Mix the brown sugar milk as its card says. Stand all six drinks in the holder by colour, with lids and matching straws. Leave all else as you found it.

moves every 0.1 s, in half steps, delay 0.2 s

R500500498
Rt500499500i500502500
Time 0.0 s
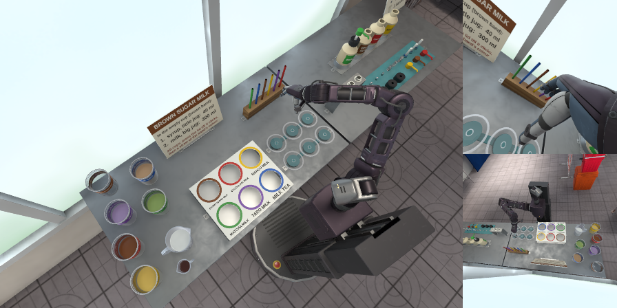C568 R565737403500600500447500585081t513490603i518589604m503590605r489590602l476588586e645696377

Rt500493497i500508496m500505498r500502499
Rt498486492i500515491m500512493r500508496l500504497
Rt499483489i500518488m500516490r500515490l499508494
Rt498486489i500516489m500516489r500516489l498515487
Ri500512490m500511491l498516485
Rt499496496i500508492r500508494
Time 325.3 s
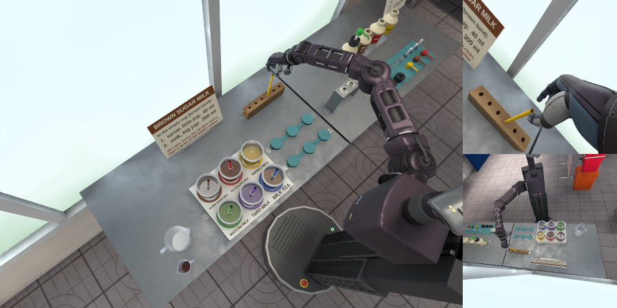C568 R550737443500600500423500563015t513520605i513559605m506536562r492534555l482533550e621678390

R506540501500502500500
R504544499
R502534498
R502516498
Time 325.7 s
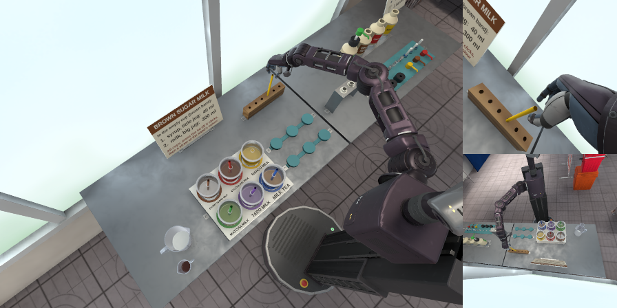C568 R550742443500600500423500564015t513520605i513559605m506536562r492534555l482533550e620681390

hold
hold
hold
hold
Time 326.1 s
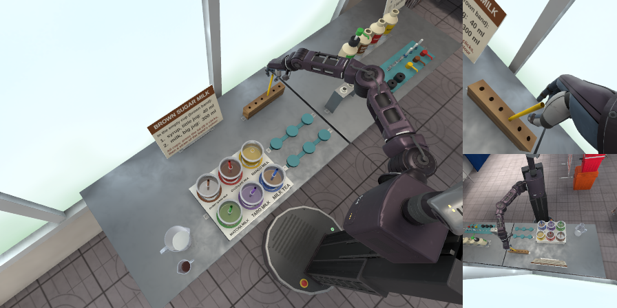C568 R550747444500600500423500564015t513520605i513559605m506536562r492534555l482533550e619684390

hold
R501496496
hold
hold
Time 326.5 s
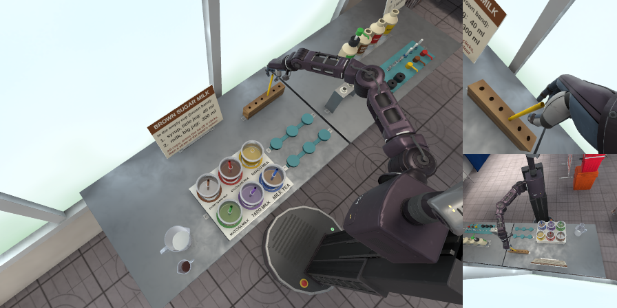C568 R550747444500600500423500564015t513520605i513559605m506536562r492534555l482533550e619684390

hold
Rt500505500i500496500
hold
Rt500505500i500495500
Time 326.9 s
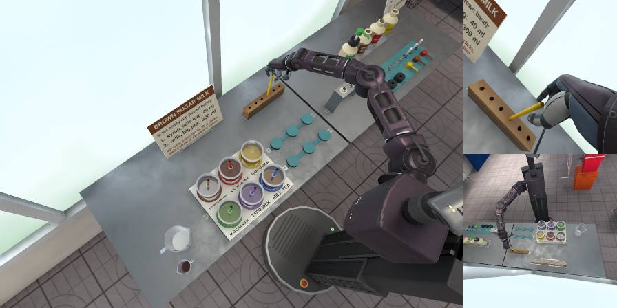C568 R550747443500600500423500564015t513520605i513559605m506536562r492534555l482533550e619684390

Rt500504500i500495500
Rt500504500i500495500
Rt500504500i501495500
Rt500505500i501495500
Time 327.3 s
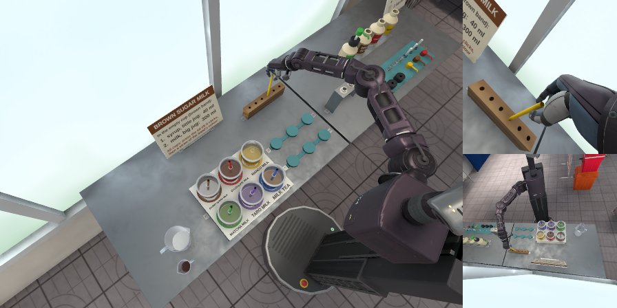C568 R550747443500600500423500564008t513525605i513554605m506536562r492534555l482533550e619684390

Rt500505500i501495500
Rt500505500i500495500
Rt500504498i500496498l501500499
Rt501506497i501494497m500500498r500500498l501500498
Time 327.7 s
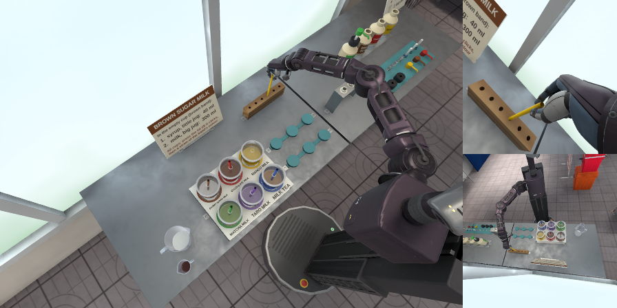C568 R550747443500600500423500564001t513529605i514549606m506536562r492534555l482533550e619684390

Rm500500497
Rt500508498i501492498r500500497l500500498
Rm500500497l500500498
hold
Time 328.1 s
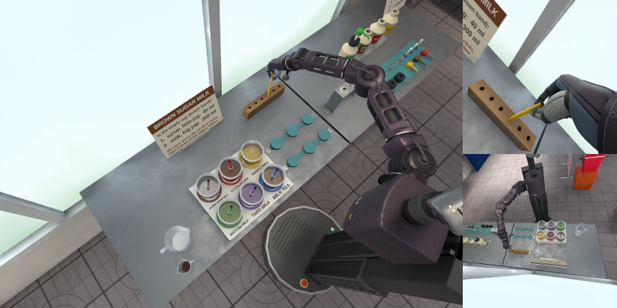C568 R550747443500600500423500564000t513530604i514548605m506536560r492534554l483533549e619684390

Rt501507498m500500498r499500498l500501498
R499478496e500484502
R499444496e510466500
R502416498m500501499r500501499l500501499e514456502
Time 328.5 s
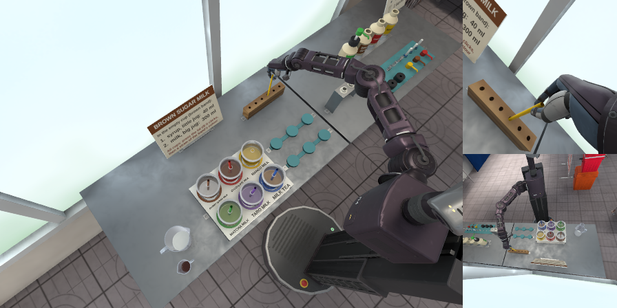C568 R550747443500600500423500564000t512531604i513547606m506536557r492533552l482533547e619684390

R501406496
R501406494
R499404492500498500500
R495416470500494500500
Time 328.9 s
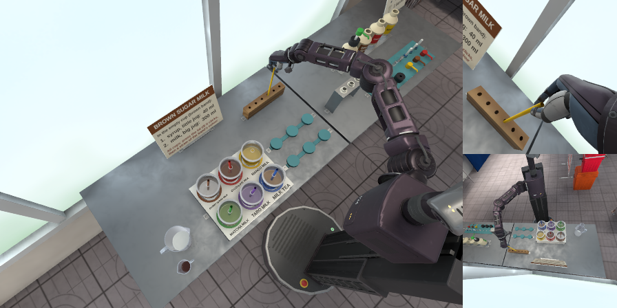C568 R551733443500600500423500564000t513531604i513547606m506537556r492534550l482534545e622676390

R484440434500488500500
R477462403500484500500e530468499
R475472391500482500500e526470498
R475476389500480500500e518474497
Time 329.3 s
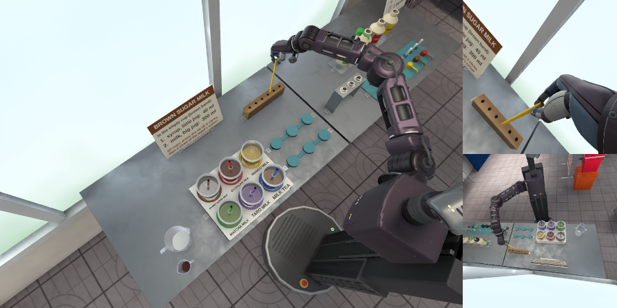C568 R549717438500600500421500561000t513531604i513547606m506537556r492534550l482534545e625668390

R475478391500480500500e510478496
R475476389498480500500e503478495
R475476389498480500500e497480494
R473476389498480500500e489482494
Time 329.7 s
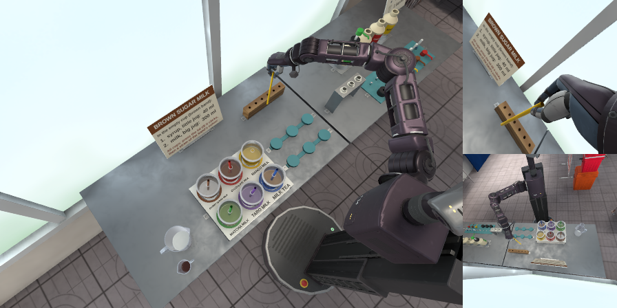C568 R544712416500600501413499550000t513531604i513547606m506537556r492534550l482534545e629663389

R473478391500480500500e483480493
R473478393500480500500e478474490
R475480393500480500500
R476484395498482500500
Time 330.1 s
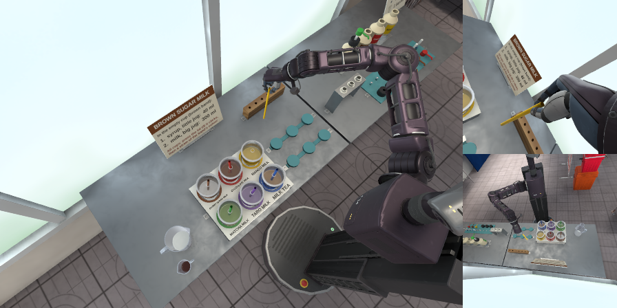C568 R539707395500600500407499538000t513531604i513547606m506537556r492534550l482534545e628658388

R476488397498482500500
R477496401500482500500
R477504404500482500500
R483506426500486500500e465488486
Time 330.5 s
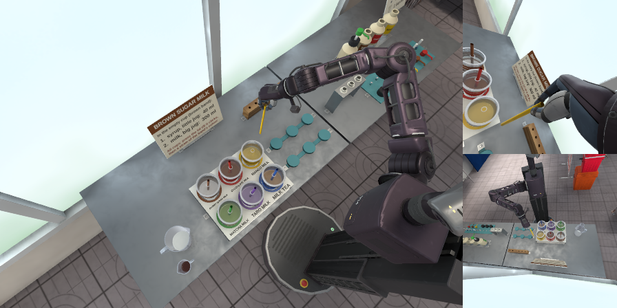C568 R534704374499600500403499525000t513531604i513547606m506537556r492534550l482534545e621654385

R491504461
hold
hold
hold
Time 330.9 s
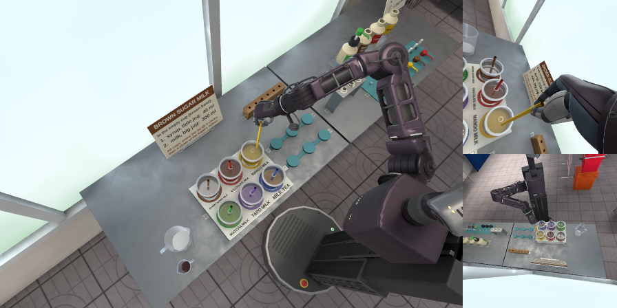C568 R530705359500600501401500516000t513531604i513547606m506537556r492534550l482534545e615652383

hold
hold
hold
R498500498
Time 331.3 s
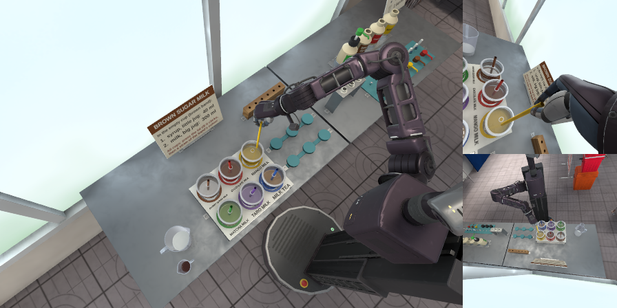C568 R530705360499600500401499516000t513531604i513547606m506537556r492534550l482534545e615652383

hold
R499500496
hold
hold
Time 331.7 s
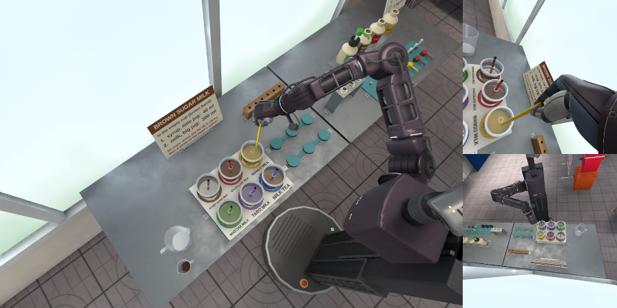C568 R530705360499600500401499516000t513531604i513547606m506537556r492534550l482534545e614652383

R486504490
R473512484
R475516486
R488518492
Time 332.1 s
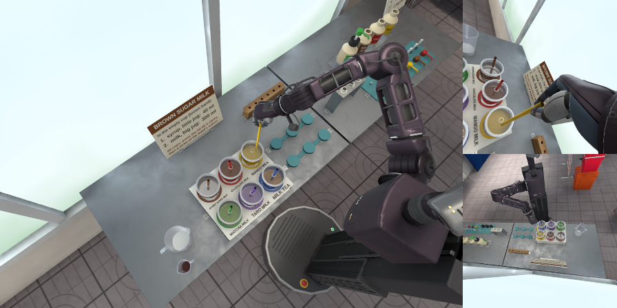C568 R529706359499600500401499516000t513531604i513547606m506537556r492534550l482534545e613652382

R502518498
R504518499
R504512497
hold
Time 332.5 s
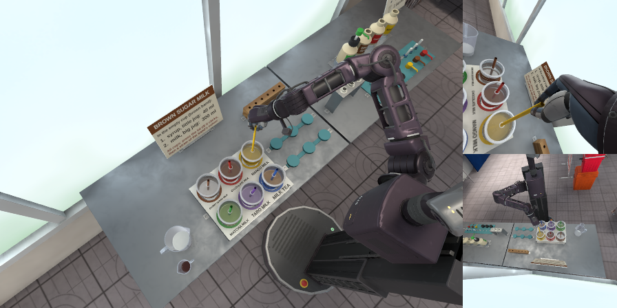C568 R526709358500600500401500516000t513531604i513547606m506537556r492534550l482534545e610653382

R499500496
hold
hold
R504522497
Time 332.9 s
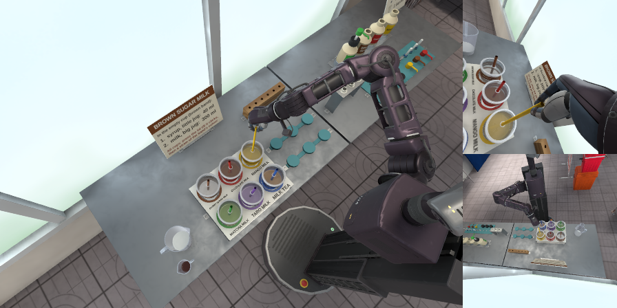C568 R526711358499600500401499516000t513531604i513547606m506537556r492534550l482534545e610654382

R506548497
R506572497500500502500e493532509
R506580497e492538510
R505586495500500502500e490548510
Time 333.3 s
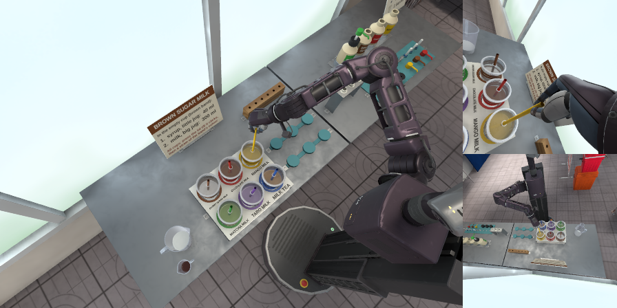C568 R527715358499600500401499516000t513531604i513547606m506537556r492534550l482534545e609657383

R505586495500500502500e490556510
R504582497501500504500e491554508
R504572497
R504558497
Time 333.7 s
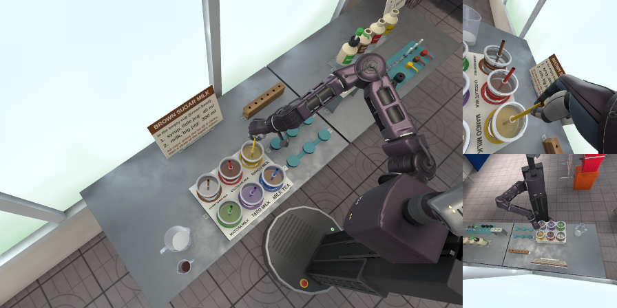C568 R528732357498600500401498516000t513531604i513547606m506537556r492534550l482534545e607666385

R502542498
R500524498
hold
R501498496500500502500
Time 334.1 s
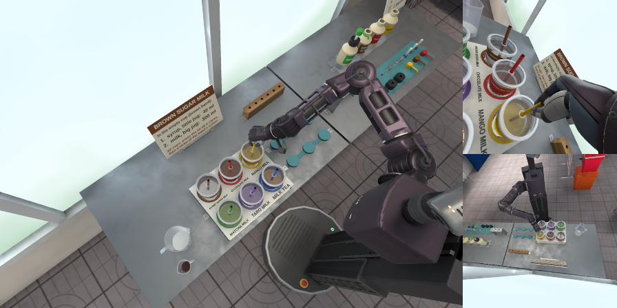C568 R528745358497600501401497516000t513531604i513547606m506537556r492534550l482534545e606674385

R501498496
hold
hold
hold
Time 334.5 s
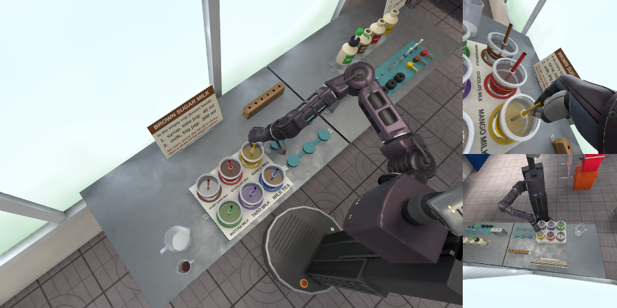C568 R528746357496600501401496516000t513531604i513547606m506537556r492534550l482534545e606675386

Rt501505499i501494498r500501499
Rt500502500i500498500r500500499
Rt500499500i500501500r500499500
Rt500497500i500503500r500500501
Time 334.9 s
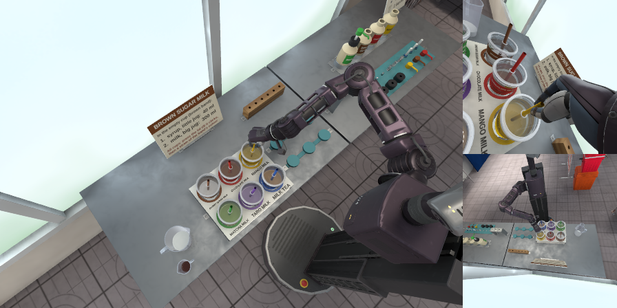C568 R528746357496600501401496516000t513531604i513547606m506537556r492535550l482534545e606676386

Rt500495499i499505499
Rt500483499i499518499m500499503r500500502l500500501
Rm500499504r500499503l500500502
Rt500488500i500512500m500500504l500499504
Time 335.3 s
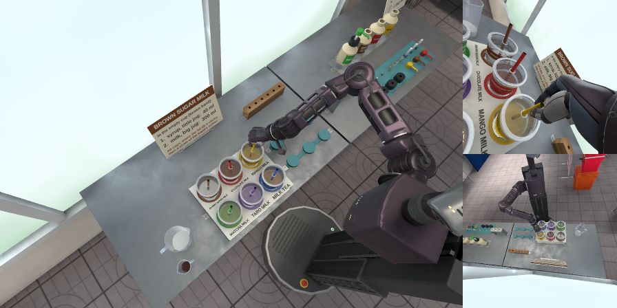C568 R528746357496600501401496516003t513528605i513550606m506537556r492535550l482534545e606676386

Rt500496500m499500503r500499502l501498503
Rm499500503r500500502
Rl500500501
Rm500500501l500500501
